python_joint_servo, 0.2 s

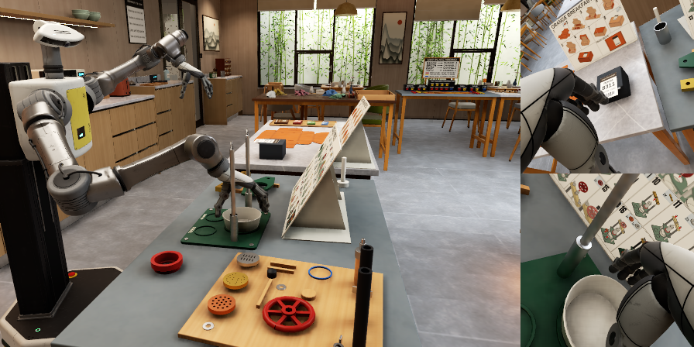R joints 29 57 -14 96 56 -70 11, 688 -468 56, 1 0 -100, 98 20 1, 104, tips 8 -20 127, 25 121 130, 7 120 131, -11 120 128. L joints 99 76 -66 113 -96 83 -119, 552 199 333, 0 0 -100, -100 0 0, 104, tips 9 10 133, 25 -112 135, 6 -113 135, -11 -113 131. Torso joints 606. Base. Camera 607 -1523 492, 13 95 -29, 99 -13 -1
right.servo_j([0.499, 0.993, -0.252, 1.676, 0.982, -1.226, 0.194])
right.gripper.move(0.104)
right.move_thumb(0.008, -0.020, 0.127)
right.move_index(0.025, 0.121, 0.130)
right.move_middle(0.007, 0.120, 0.131)
right.move_ring(-0.011, 0.120, 0.128)
left.servo_j([1.719, 1.329, -1.152, 1.971, -1.673, 1.455, -2.084])
left.gripper.move(0.104)
left.move_thumb(0.009, 0.010, 0.133)
left.move_index(0.025, -0.112, 0.135)
left.move_middle(0.006, -0.113, 0.135)
left.move_ring(-0.011, -0.113, 0.131)
torso.move(0.606)
base.move(0.000, 0.000, 0.000)

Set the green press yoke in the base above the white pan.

right.servo_j([0.446, 1.046, -0.201, 1.812, 1.006, -1.280, 0.264])
right.move_thumb(0.008, -0.018, 0.128)
right.move_ring(-0.011, 0.121, 0.127)
left.servo_j([1.720, 1.330, -1.151, 1.972, -1.673, 1.455, -2.083])
